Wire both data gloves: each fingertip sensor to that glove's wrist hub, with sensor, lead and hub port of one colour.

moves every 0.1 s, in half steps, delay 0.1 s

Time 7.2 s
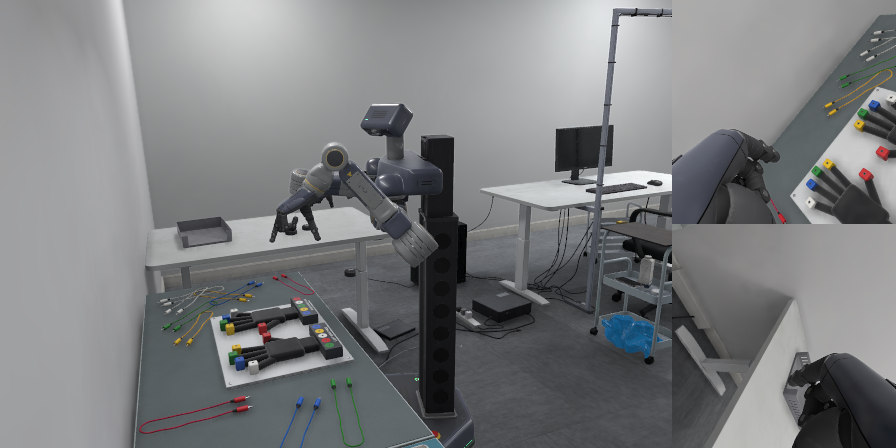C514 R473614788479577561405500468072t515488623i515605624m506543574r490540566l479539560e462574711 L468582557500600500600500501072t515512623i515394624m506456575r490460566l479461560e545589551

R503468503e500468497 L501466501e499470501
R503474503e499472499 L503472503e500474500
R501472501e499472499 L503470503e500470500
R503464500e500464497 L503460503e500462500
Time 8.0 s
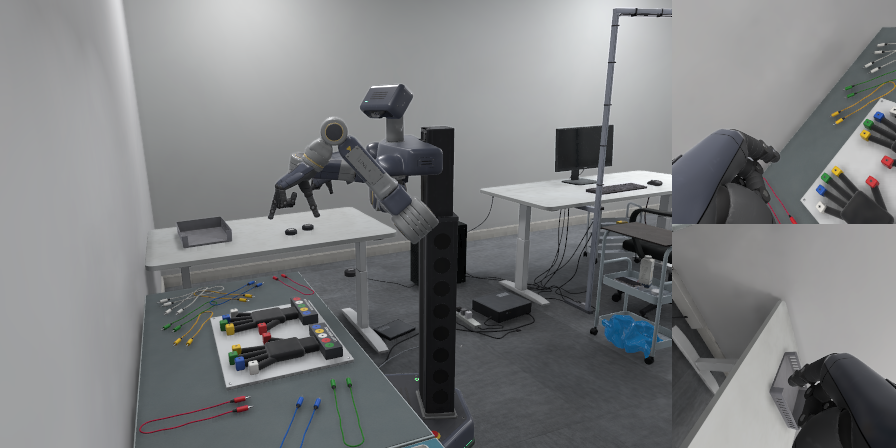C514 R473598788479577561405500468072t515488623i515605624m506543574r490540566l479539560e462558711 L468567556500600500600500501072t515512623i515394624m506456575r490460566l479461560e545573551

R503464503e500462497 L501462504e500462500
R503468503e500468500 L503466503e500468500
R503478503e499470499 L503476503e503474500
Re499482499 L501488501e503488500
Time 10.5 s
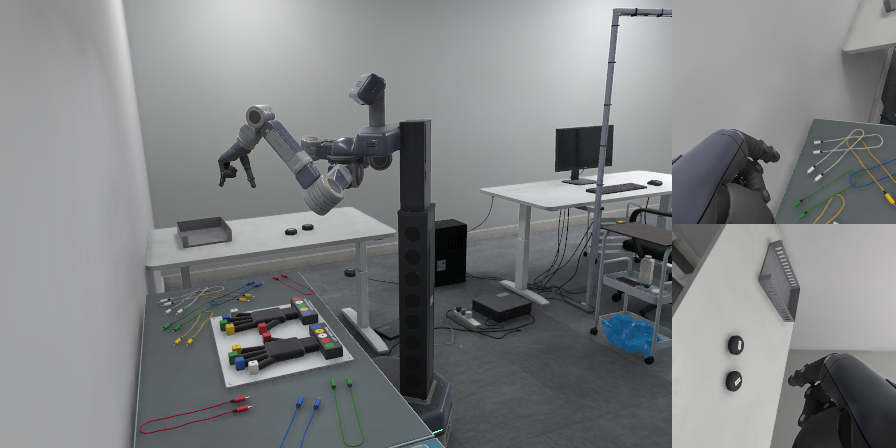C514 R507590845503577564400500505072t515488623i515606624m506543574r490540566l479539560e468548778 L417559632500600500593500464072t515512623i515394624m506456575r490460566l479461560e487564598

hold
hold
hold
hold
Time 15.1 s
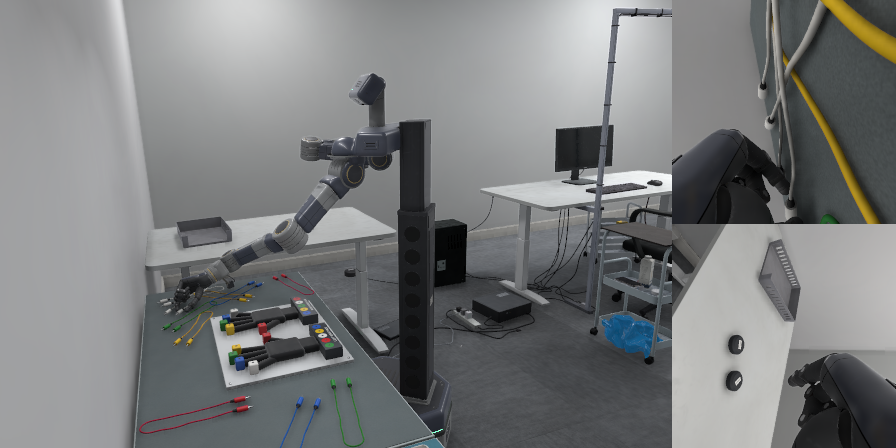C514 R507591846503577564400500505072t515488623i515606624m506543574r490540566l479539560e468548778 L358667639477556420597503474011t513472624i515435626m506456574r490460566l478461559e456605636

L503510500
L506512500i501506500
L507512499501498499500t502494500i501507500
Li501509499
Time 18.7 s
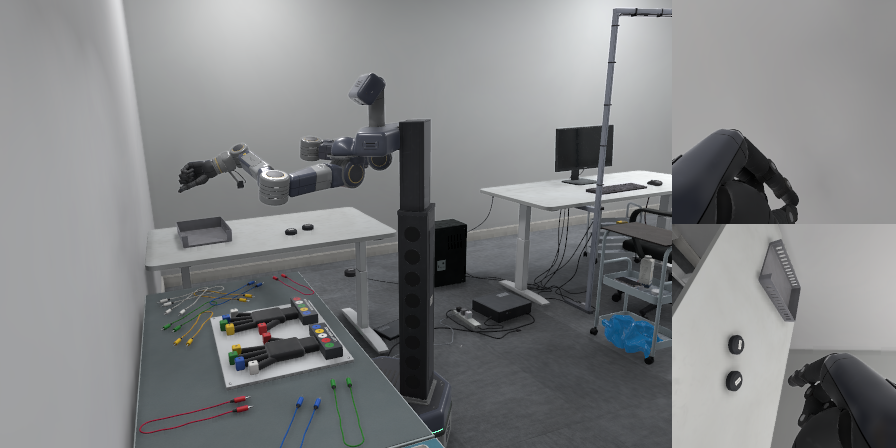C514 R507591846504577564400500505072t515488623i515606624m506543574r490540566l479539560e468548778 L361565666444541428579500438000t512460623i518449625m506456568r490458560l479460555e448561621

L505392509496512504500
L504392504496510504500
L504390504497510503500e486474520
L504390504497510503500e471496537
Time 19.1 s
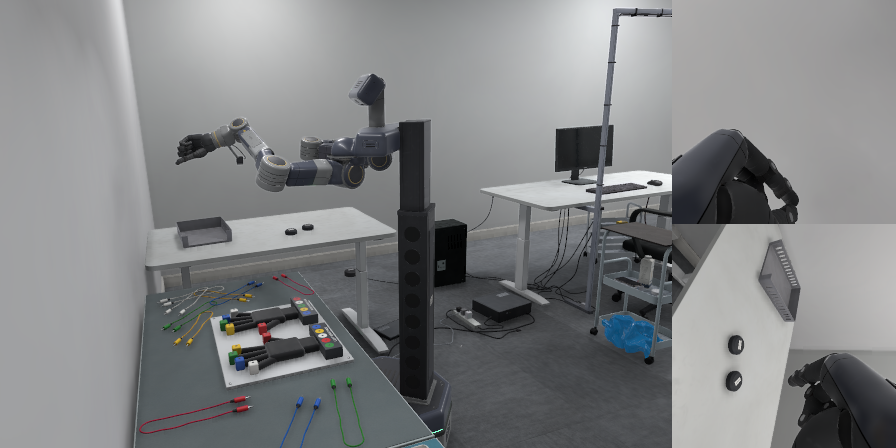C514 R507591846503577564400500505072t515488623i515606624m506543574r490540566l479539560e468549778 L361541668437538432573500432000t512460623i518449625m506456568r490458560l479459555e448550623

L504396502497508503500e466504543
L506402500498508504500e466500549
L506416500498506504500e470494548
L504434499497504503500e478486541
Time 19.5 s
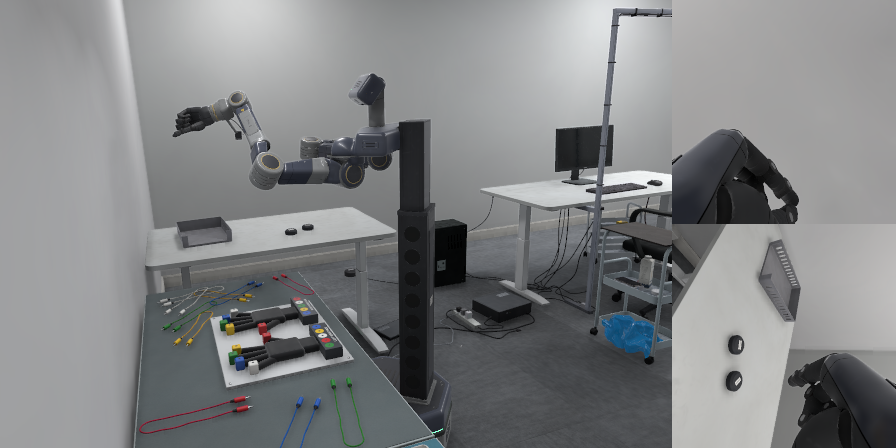C514 R506591846503577564400500505072t515488623i515606624m506543574r490540566l479539560e468548778 L362518669431536437568500427000t512460623i518449625m506456568r490458560l479459555e441550631

L503458500e489490523
Le495498510
L503496500499500501500
hold
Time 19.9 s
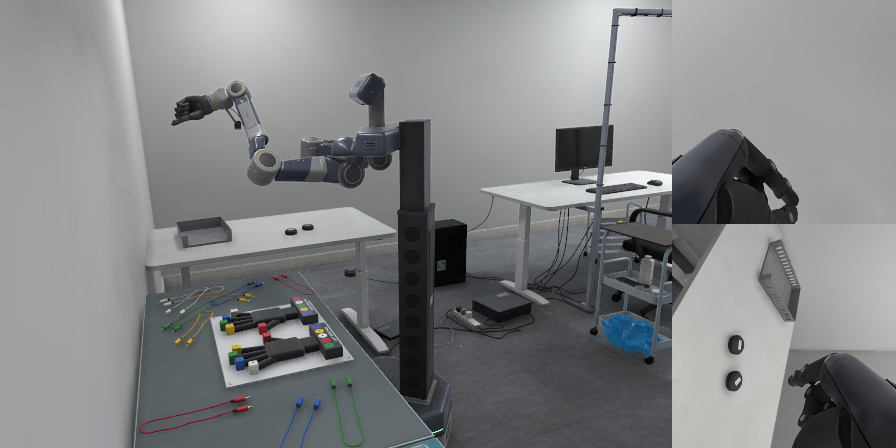C514 R507591846503577564400500505072t515488623i515606624m506543574r490540566l479539560e468548778 L362511669430535437567500426000t512460623i518449625m506456568r490458560l479459555e439548637

hold
Le492510512
Le484524525
Le478532538
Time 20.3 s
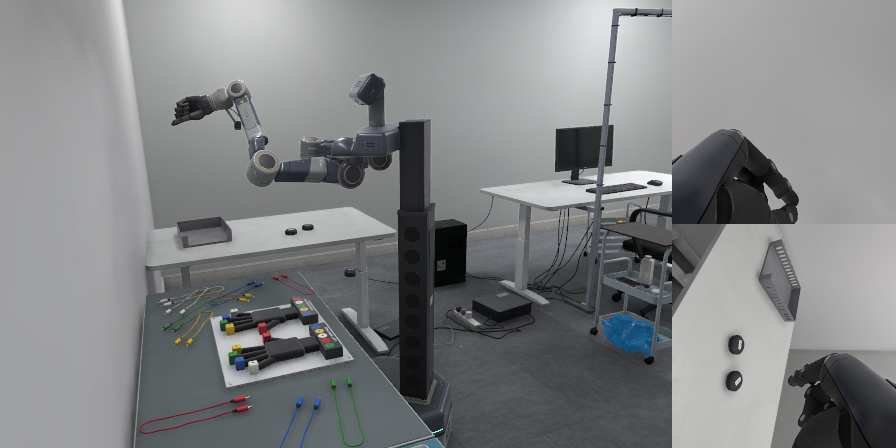C514 R507591846503577564400500505072t515488623i515606624m506543574r490540566l479539560e468548778 L362511668430534437567500426000t512460623i518449625m506456568r490458560l479459555e438549638

Le481528536
hold
L504498499
hold
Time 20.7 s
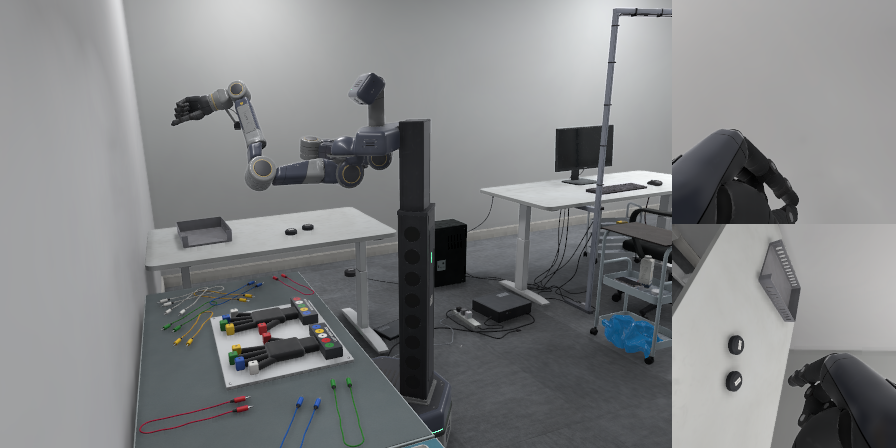C514 R506591846503577564400500505072t515488623i515606624m506543574r490540566l479539560e468548778 L361511669430534437567500426000t512460623i518449625m506456568r490458560l479459555e435554644

hold
hold
B499501501
B495508510
B488519525
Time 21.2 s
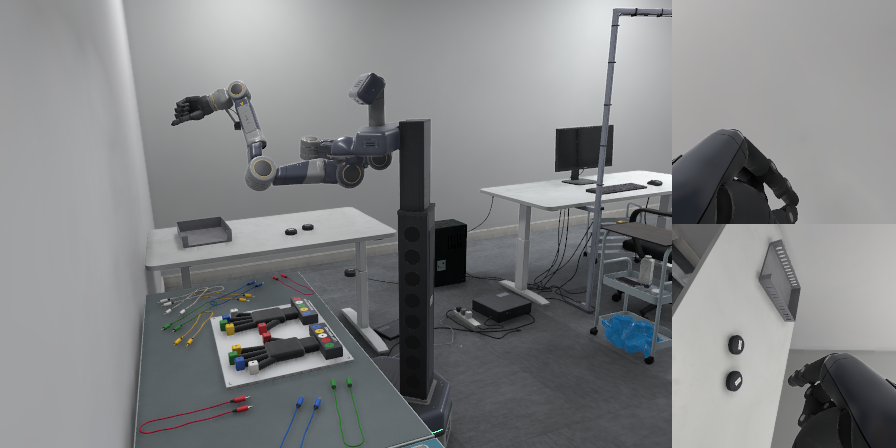C514 R506591846503577564400500505072t515488623i515606624m506543574r490540566l479539560e468548778 L362511668430534437567500426000t512460623i518449625m506456568r490458560l479459555e435554643

B481531541
B474541554
B470547562
B468548564
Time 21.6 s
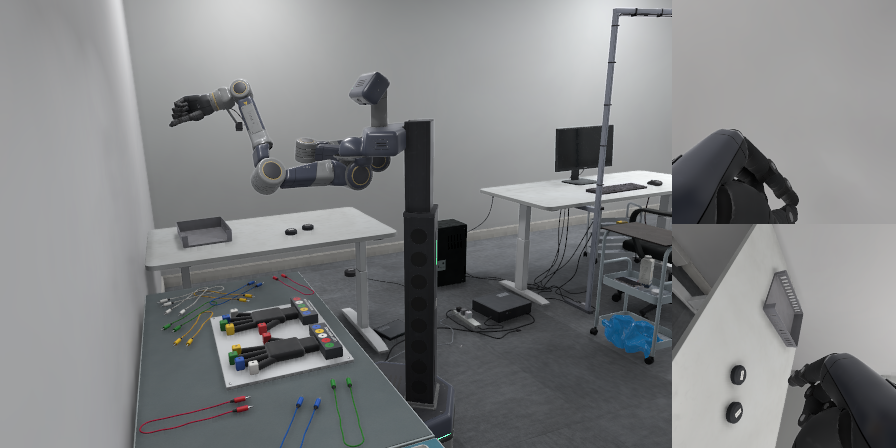C514 R494592828496577564400500493072t515488623i515606624m506543574r490540566l479539560e464548755 L371511635438534429575499434000t512460623i518449625m506456568r490458560l479459555e447554617

B470546561
B474540554
B480531542
B487520527
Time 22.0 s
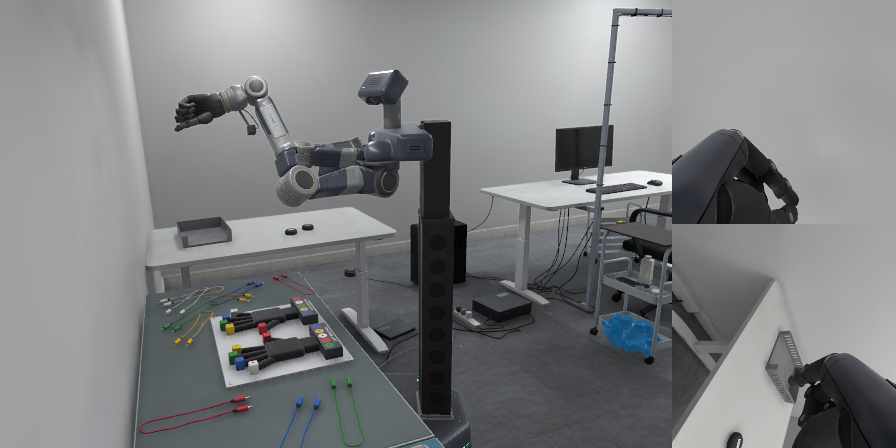C514 R481590791484576562403500475072t515488623i515606624m506543574r490540566l479539560e464548717 L396511578452535419586500449000t512460623i518449625m506456568r490458560l479459555e472553578

B494509512
B498508510
B497518521
B494532536
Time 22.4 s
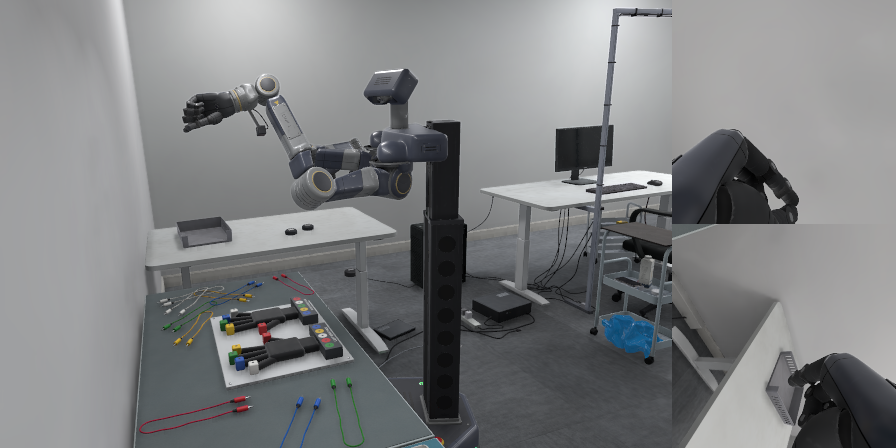C514 R477591782481577561405500469072t515488623i515606624m506543574r490540566l479539560e465548705 L404511565457534416589500454000t512460623i518449625m506456568r490458560l479459555e481553567

B490543548
B488551557
B487554561
B487553560
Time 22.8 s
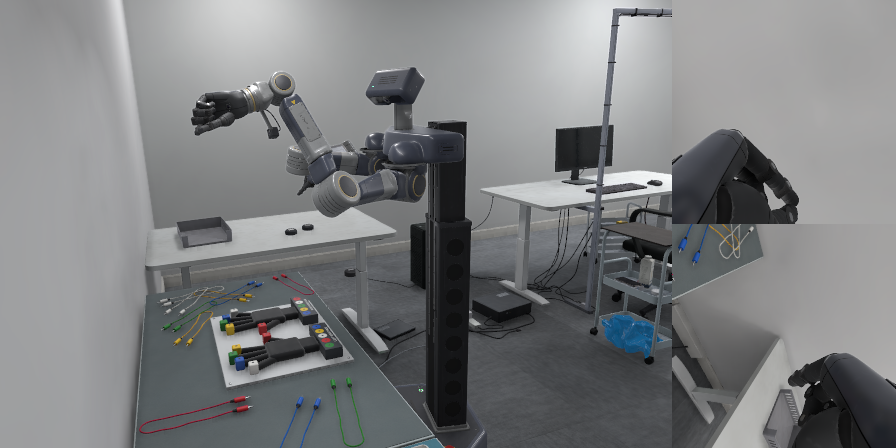C514 R466591751472577558410500456072t515488623i515606624m506543574r490540566l479539560e465548673 L425512525470534411595500467000t512460623i518449625m506456568r490458560l479459555e501554539

B488548555
B490540547
B493530535
B496517520
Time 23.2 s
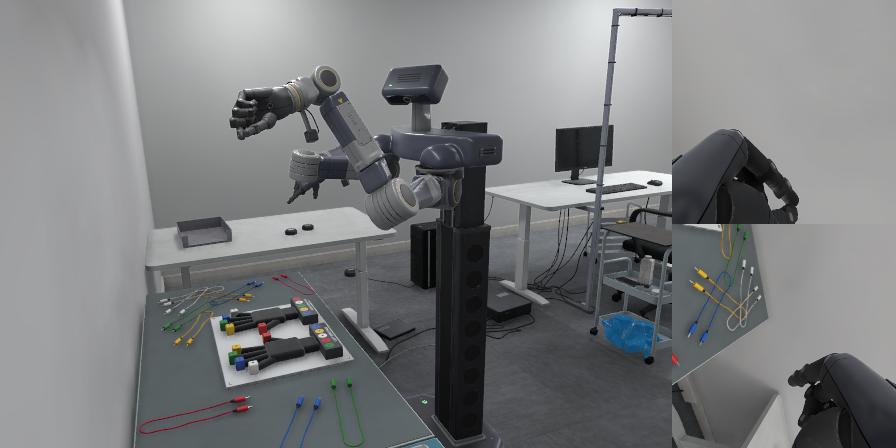C514 R460591713463577552419500442072t515488623i515606624m506543574r490540566l479539560e471548637 L458511484485534407599500484000t512460623i518449625m506456568r490458560l479459555e530553511

hold
hold
hold
hold
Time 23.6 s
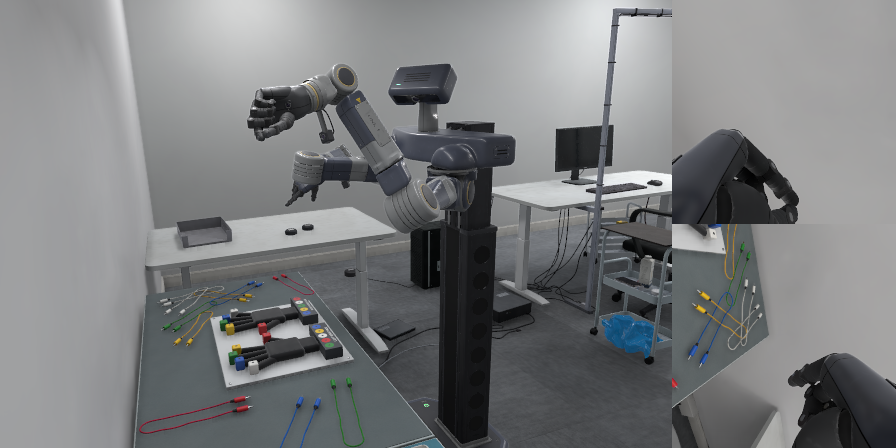C514 R459591706461577551421500439072t515488623i515606624m506543574r490540566l479539560e473548630 L465511477488534407599500487000t512460623i518449625m506456568r490458560l479459555e536553506

hold
hold
hold
hold
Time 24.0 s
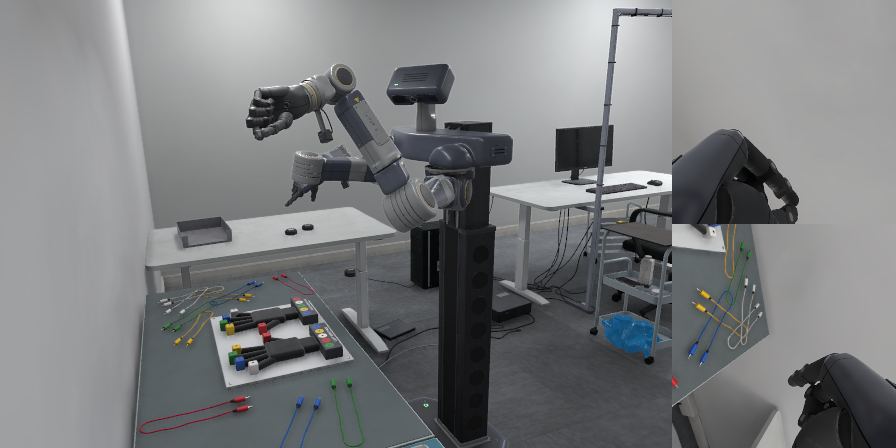C514 R459591706461577551421500439072t515488623i515606624m506543574r490540566l479539560e474548630 L464511477488534407599500487000t512460623i518449625m506456568r490458560l479459555e536554506

hold
L488510489500496500500
L475522469500492500500
L460536452500490500500
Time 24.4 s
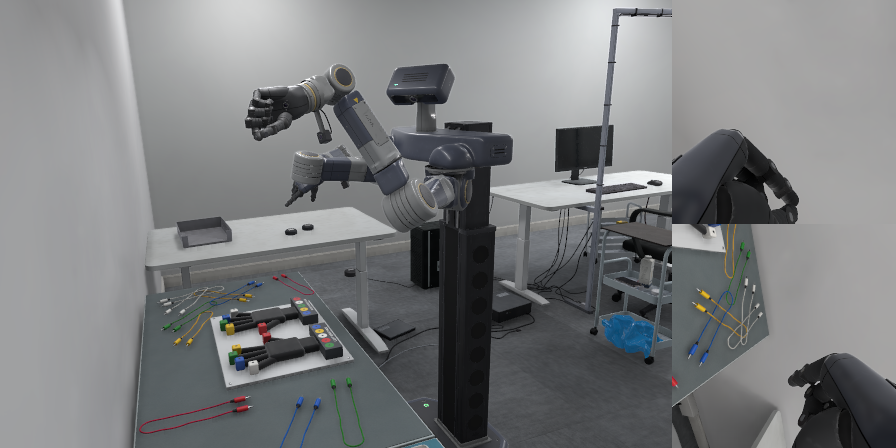C514 R459591706461577551421500439072t515488623i515606624m506543574r490540566l479539560e474548630 L464511477488534407599500487000t512460623i518449625m506456568r490458560l479459555e536554506

L449544443503488500500
L447554440510484499500
L446562443517480501500
L457572455521478503500
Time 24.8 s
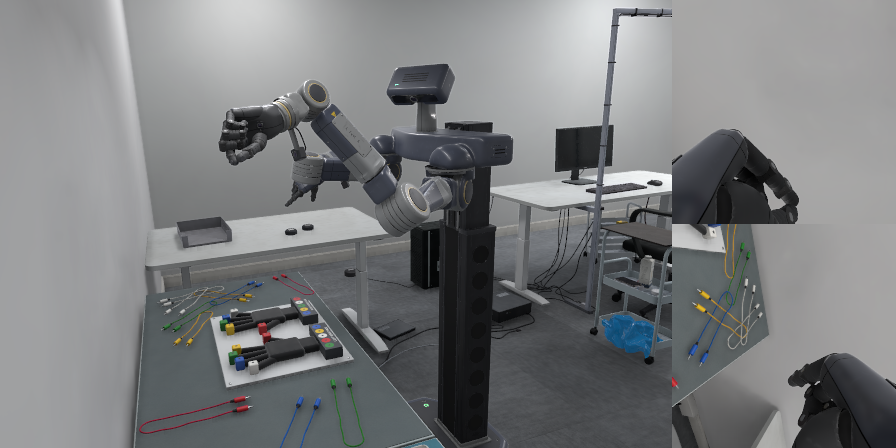C514 R459591706461577551421500439072t515488623i515606624m506543574r490540566l479539560e474548630 L453522463499538408600499498000t512460623i518449625m506456568r490458560l479459555e531556508

L471578467524478503500
L484574482525480504500
L495566497524482506500
L498560507521484505500
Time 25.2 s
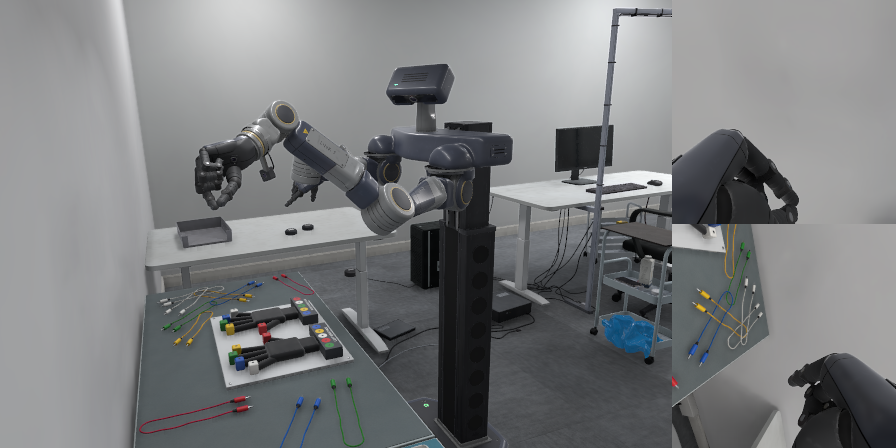C514 R459591706461577551421500439072t515488623i515606624m506543574r490540566l479539560e474548630 L446540456513554417599500515000t512460623i518449625m506456568r490458560l479459555e524557513

L499554514520484504500
L499550520521484505500
L499546523521486505500
L499544525519486507500
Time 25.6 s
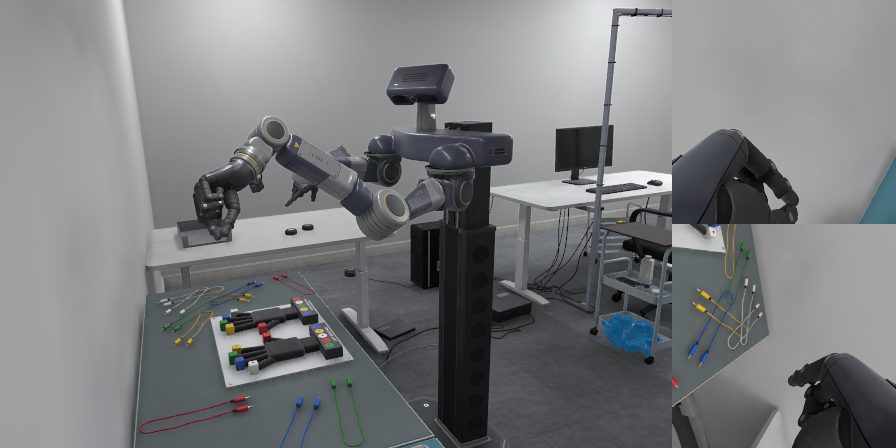C514 R459591706461577551421500439072t515488623i515606624m506543574r490540566l479539560e474548630 L445553458520568429596500527000t512460623i518449625m506456568r490458560l479459555e522561515

L498544528521484508500
L498546534525482510500e490510509
L498548540526482511500e491514508
L498548542525480513500
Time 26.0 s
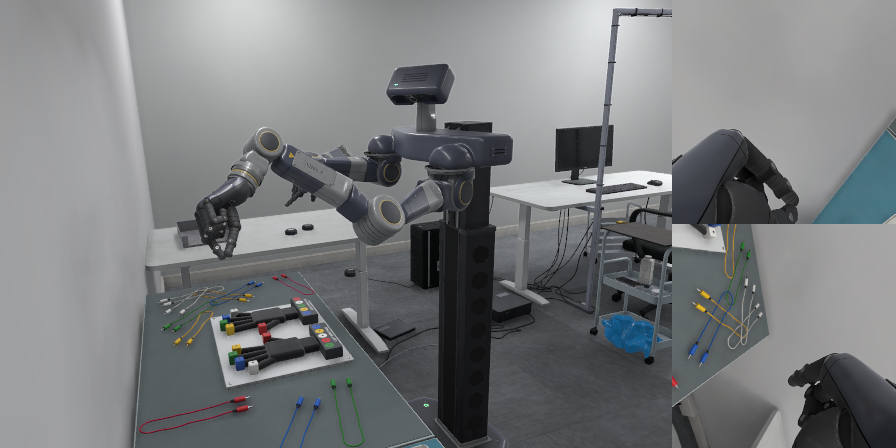C514 R459591706461577551421500439072t515488623i515606624m506543574r490540566l479539560e474548630 L445564465523580444592500539000t512460623i518449625m506456568r490458560l479459555e520564517

L497548545526480514500t502499499
L499546547527480516500
L499546547527480516500i500502500
L499546547526480517500
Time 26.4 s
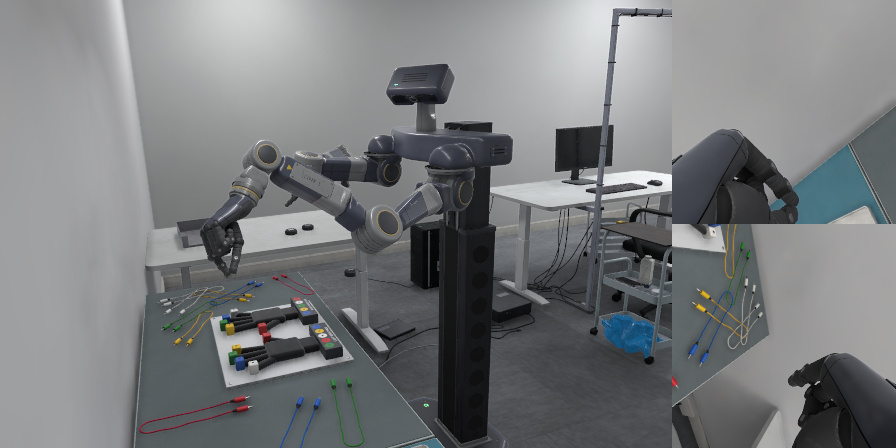C514 R459591706461577551421500439072t515488623i515606624m506543574r490540566l479539560e474548630 L444576475521591465585501553000t513460623i518450625m506456568r490458560l479459555e519571519

L500548548524478518500
L500548548524478518500
L499548549524480521500
L500548551523480523500t502497500
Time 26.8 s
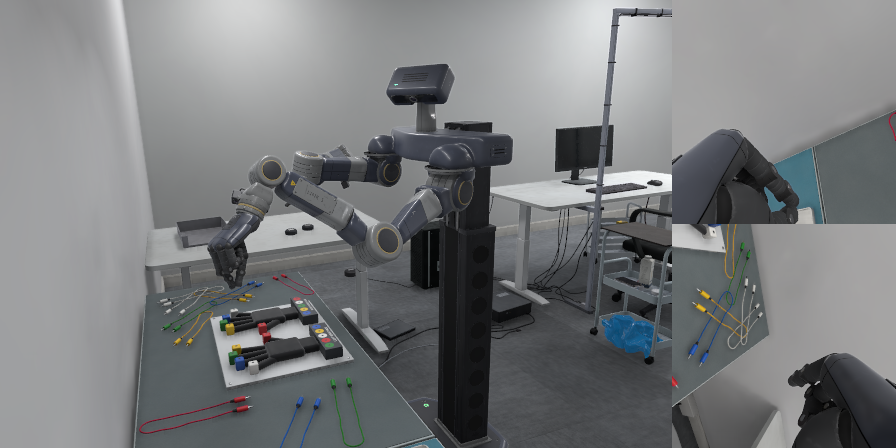C514 R459591706461577551421500439072t515488623i515606624m506543574r490540566l479539560e474548630 L443587486512598487575500566000t513461623i518450625m506456568r490458560l479459555e519581522

L501548552521480521500
L501550555521480524500
L501552555520480525500
L500554557519480524500e528564531
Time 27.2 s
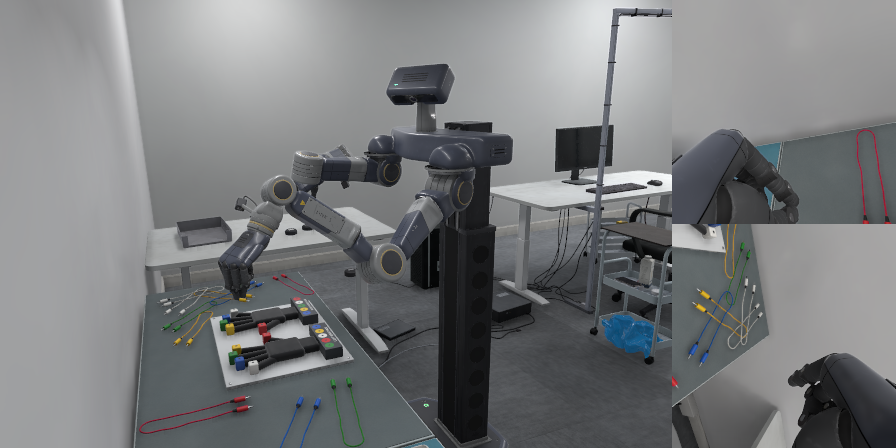C514 R459591706461577551421500439072t515488623i515606624m506543574r490540566l479539560e474548630 L442598499494600504564500577000t513460623i518450625m506456568r490458560l479459555e523595527

L501556561519480524500
L501558567518480527500
L500562569517480528500
L500566572514482528500
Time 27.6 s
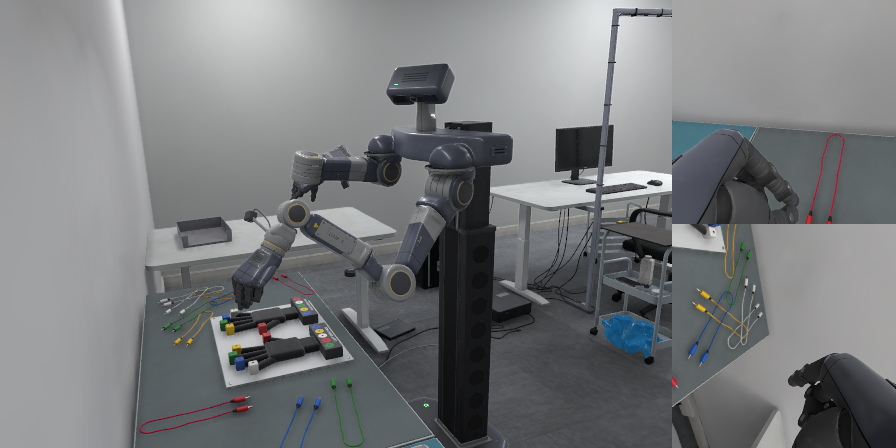C514 R459591706461577551421500439072t515488623i515606624m506543574r490540566l479539560e474548630 L441611512474595516551500586000t513460623i518450625m506456568r490458560l479459555e530610536

L499572574513482526500
L499578571510484523500
L499582565509486519500
L499586544505492512500
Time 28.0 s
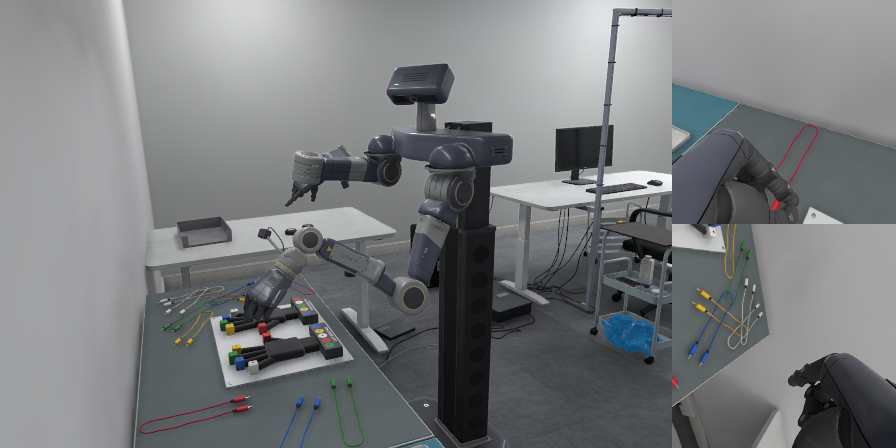C514 R459591706461577551421500439072t515488623i515606624m506543574r490540566l479539560e474548630 L439624526455587519540500592000t513460623i518450625m506456568r490458560l479459555e541624549

L500584521503496506500
L501568507
L501548501500500500500
L503524500
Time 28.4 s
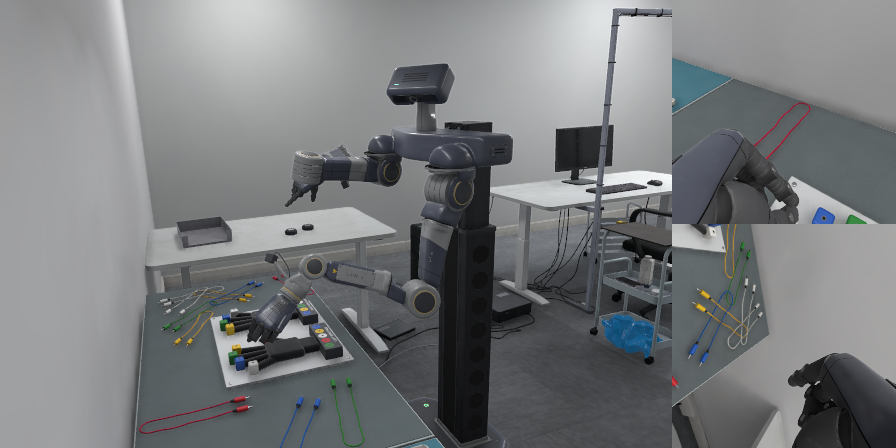C514 R459591706461577551421500439072t515488623i515606624m506543574r490540566l479539560e474548630 L439644535447583519535500594000t513460623i518450625m506456568r490458560l479459555e550629556

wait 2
L501498499
Lt502498499
Lt502502500i500497500m500500502r500501501l500501501
Lt501509500i499489501m500501504r500502503l500500502
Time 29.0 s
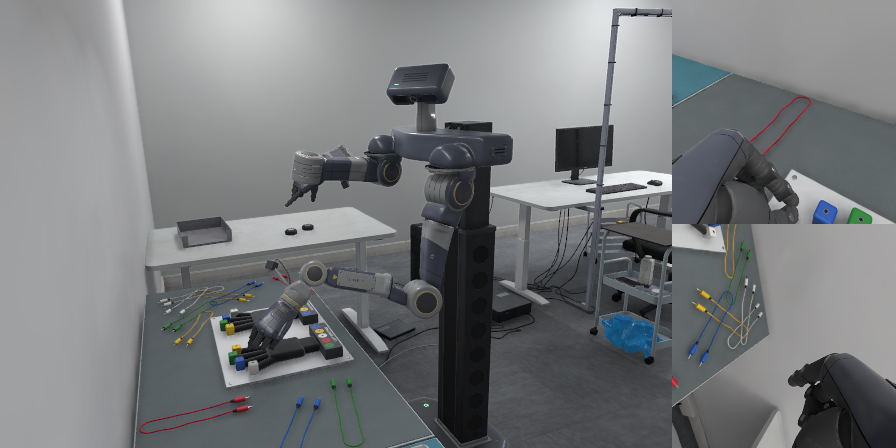C514 R459591706461577551421500439072t515488623i515606624m506543574r490540566l479539560e474548630 L439648534448583520535500594000t513460623i518450625m506456568r490458560l479459555e550630557

Lt501513501i498481502m500500506r500501505l500500503
Li497481501
Li498487500r500500502l500500502
Lt500501500i499497497m500500501r500500501
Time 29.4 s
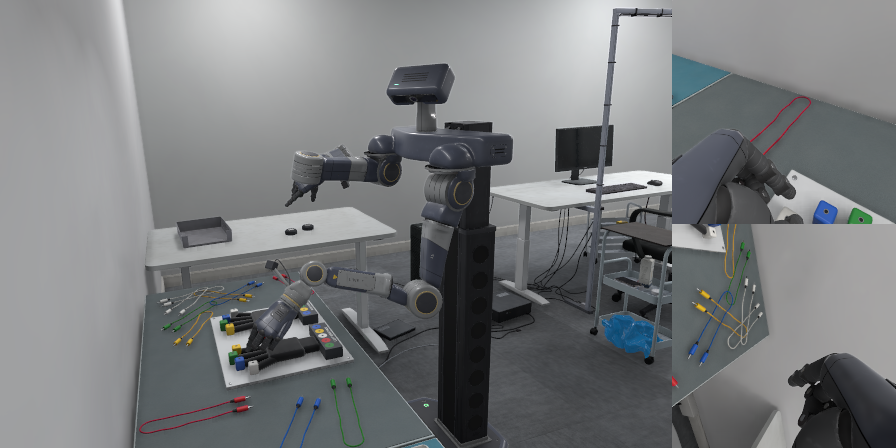C514 R459591706461577551421500439072t515488623i515606624m506543574r490540566l479539560e474548630 L439648534448583520535500594010t514472624i516436628m506456574r490460565l479460558e550630557

Lt501500500l500501501
hold
Li499500500
L503498500t500499500
L507490499
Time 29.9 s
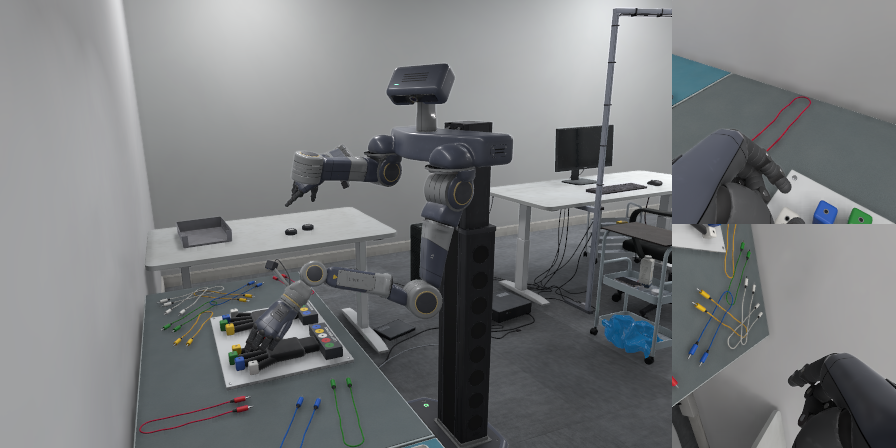C514 R459591706461577551421500439072t515488623i515606624m506543574r490540566l479539560e474548630 L439647534448583520535500594013t515473624i515433625m506456575r490460566l478461559e550630557

L513480496
L520468493
L525462489500502497500
L524466484496504493500
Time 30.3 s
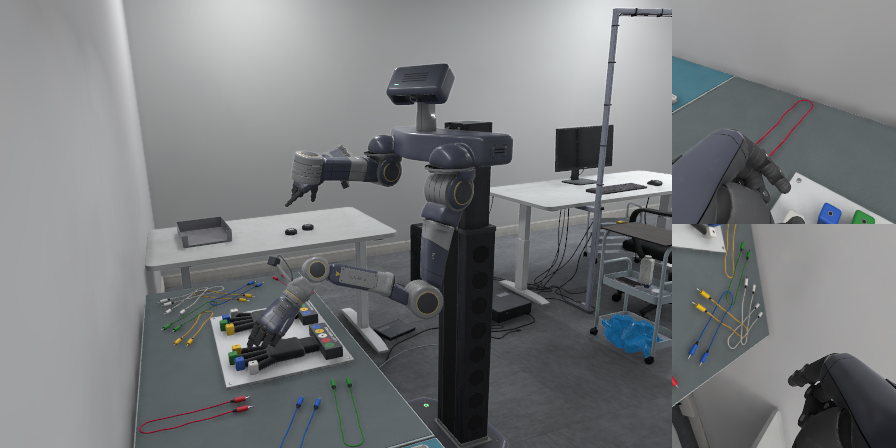C514 R459591706461577551421500439072t515488623i515606624m506543574r490540566l479539560e474548630 L441644534448583519535500594013t515472624i515433626m506456574r490460566l478461559e551630557

L517474483495506488500e490494480
L509486489e491494481
L504494496
hold
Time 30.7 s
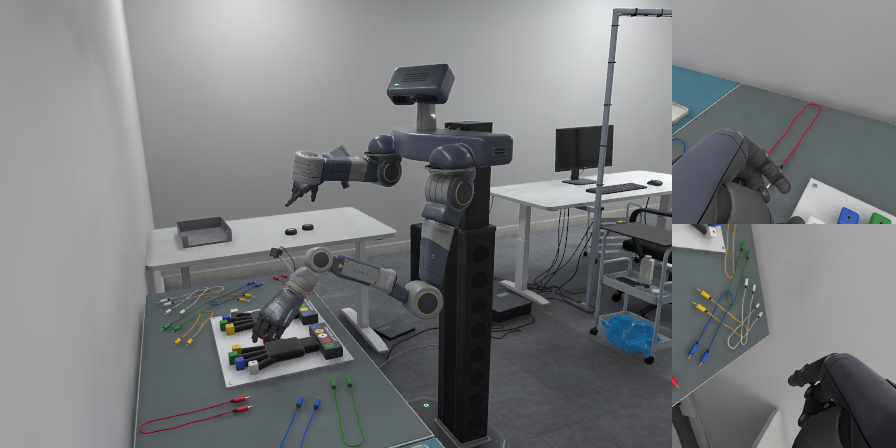C514 R459591706461577551421500439072t515488623i515606624m506543574r490540566l479539560e474548630 L445638530453586519538500593013t515472624i515433626m506456574r490460566l478461559e550629554

hold
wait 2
L503500500
hold
L503498500
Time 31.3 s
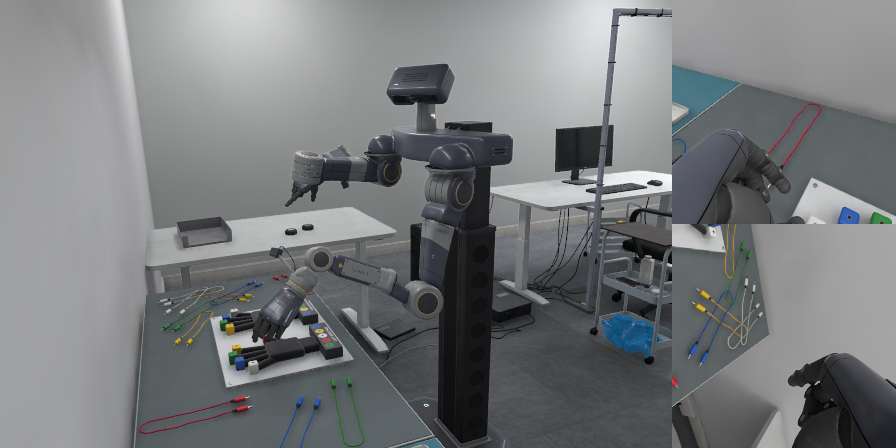C514 R459591706461577551421500439072t515488623i515606624m506543574r490540566l479539560e474548630 L445638530453586519538500593013t515472624i515433626m506456574r490460566l478461559e550629554

hold
hold
B500499499
B501495491
B502486476
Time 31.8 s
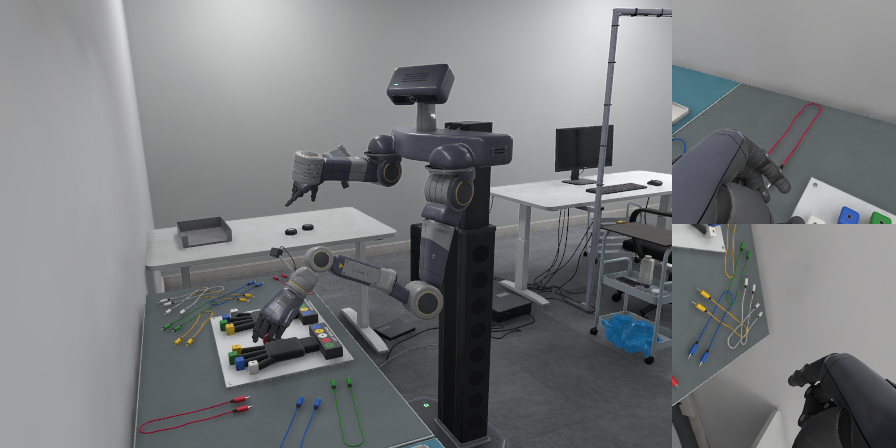C514 R459591706461577551421500439072t515488623i515606624m506543574r490540566l479539560e474548630 L445638530453586519538500593013t515472624i515433626m506456574r490460566l478461559e550629554

B504475459
B505467445
B505462437
B504461435
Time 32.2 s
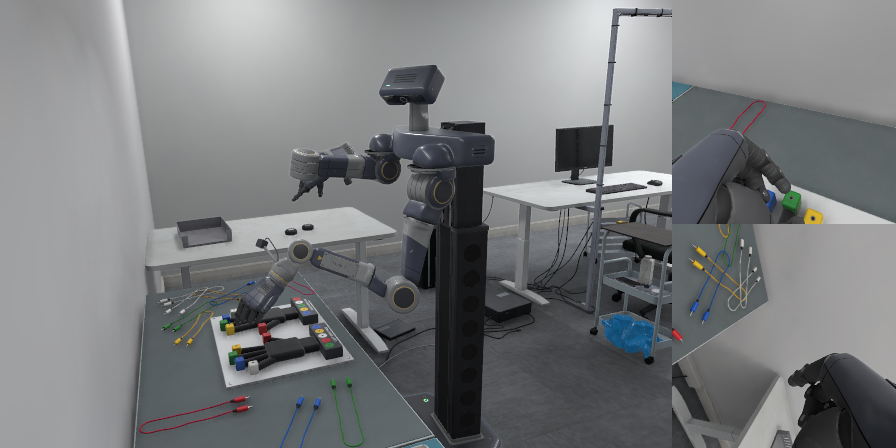C514 R466591732469577556413500451072t515488623i515606624m506543574r490540566l479539560e470548650 L427638560457586526551500586012t515472624i515433626m506456574r490460566l478461559e537629566

B504463439
B504468447
B503476459
B502486474
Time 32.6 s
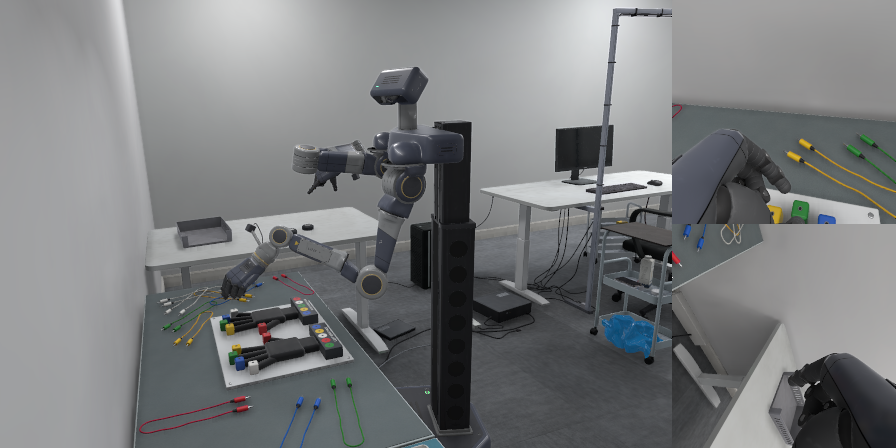C514 R480591765479577560406500467072t515488623i515606624m506543574r490540566l479539560e469548684 L411638602462586533565500576012t515472624i515433626m506456574r490460566l478461559e520629589

B501494489
B504494488
B508486474
B513476456
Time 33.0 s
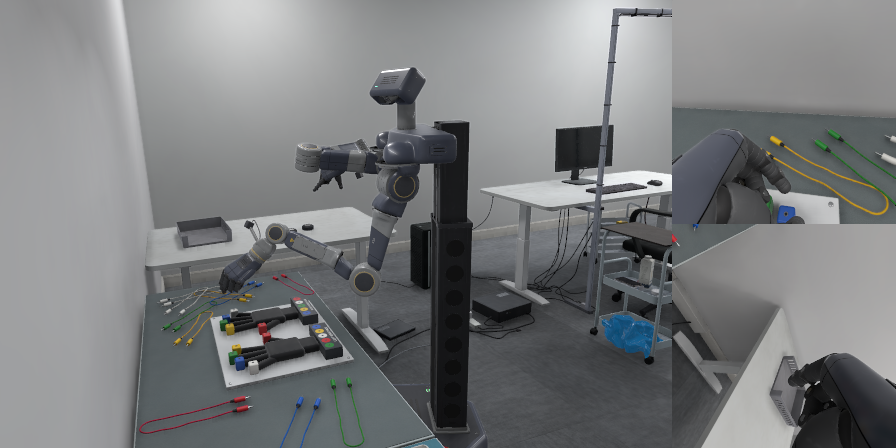C514 R484591770481577561404500471072t515488623i515606624m506543574r490540566l479539560e470548693 L408638610463586535568500573012t515472624i515433626m506456574r490460566l478461559e515629596

B516468444
B518464437
B518464435
B516467440
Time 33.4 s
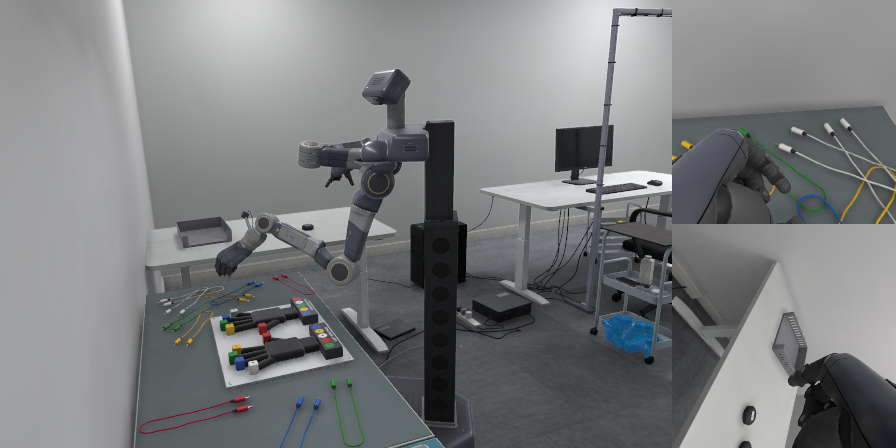C514 R499592799494577563401500489072t515488623i515606624m506543574r490540566l479539560e471548721 L395638656471587541581500559012t515472624i515433626m506456574r490460566l478461559e499629617

B513473449
B510480462
B506489478
hold
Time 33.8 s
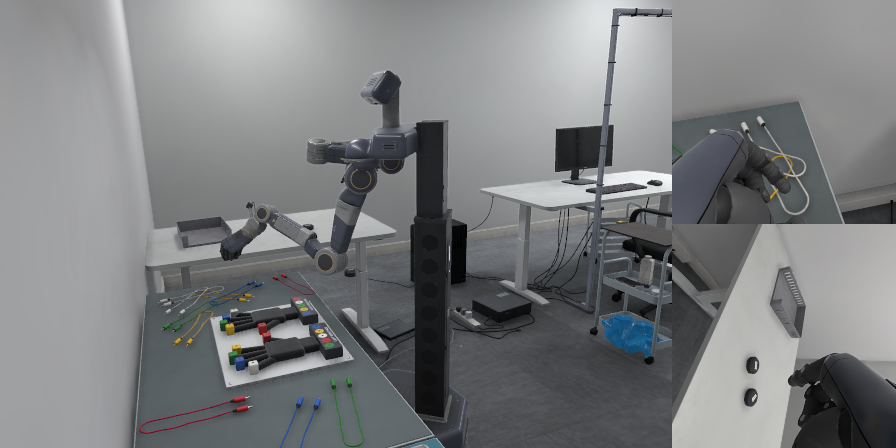C514 R515591818502577564400500504072t515488623i515606624m506543574r490540566l479539560e477548748 L392638691476586544588500547012t515472624i515433626m506456574r490460566l478461559e488629640

hold
hold
hold
hold
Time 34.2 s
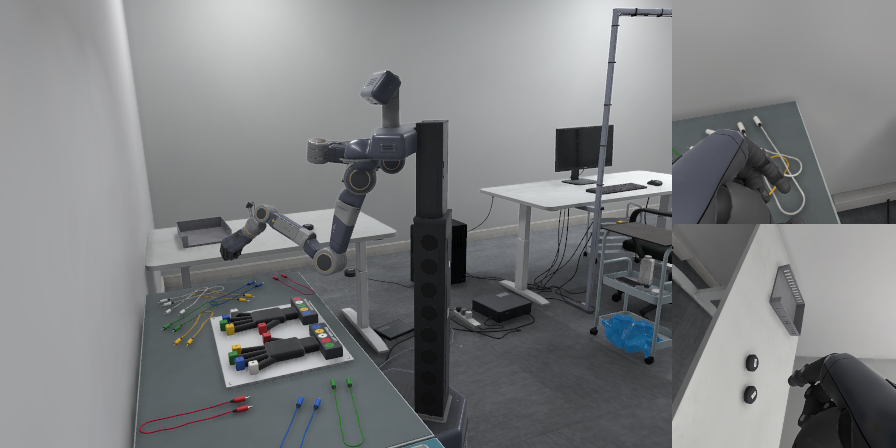C514 R515591816503577564400500504072t515488623i515606624m506543574r490540566l479539560e477548749 L392638690476586545588500547012t515472624i515433626m506456574r490460566l478461559e488629642

hold
hold
hold
hold
